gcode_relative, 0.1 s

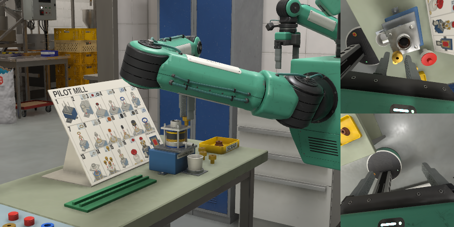R 417 -284 304, -1 -1 -100, 0 -100 1, 110. L 460 234 173, 0 0 -100, 95 -33 0, 35. Camera -549 1366 440, 68 -71 -17, -72 -69 0

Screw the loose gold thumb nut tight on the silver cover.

T2 G91 G1 X0.0 Y0.0 Z0.0 A0.0 B0.0 C6.6 S35.3
